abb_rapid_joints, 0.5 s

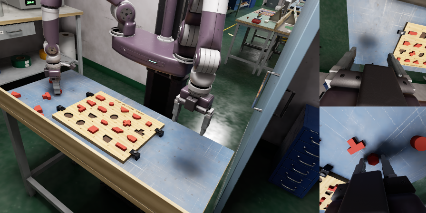R joints 33 47 38 90 -1 6 4, 340 -369 29, -1 1 -100, -59 -80 0, 48. L joints 32 25 14 110 0 30 -32, 372 380 235, 1 0 -100, 0 -100 0, 94. Torso joints 798. Base. Camera 953 564 682, -74 -39 -55, -54 83 15
T_ROB_R: MoveAbsJ [32.8,46.8,37.9,90.4,-0.6,5.6,4.2], vmax, fine, tool0;
T_ROB_R: g_MoveTo 47.5;
T_ROB_L: MoveAbsJ [31.8,25.3,14.2,110.0,0.4,30.0,-32.1], vmax, fine, tool0;
T_ROB_L: g_MoveTo 94.0;
Set_torso [798.0];
Set_base [0.0,0.0,0.0];

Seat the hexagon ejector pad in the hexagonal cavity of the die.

T_ROB_R: MoveAbsJ [33.1,48.2,38.1,89.5,1.1,4.7,2.3], vmax, fine, tool0;
T_ROB_R: g_MoveTo 0.0;
T_ROB_L: MoveAbsJ [31.7,25.4,14.2,110.0,0.3,30.0,-32.0], vmax, fine, tool0;
Set_base [-0.2,0.0,0.0];
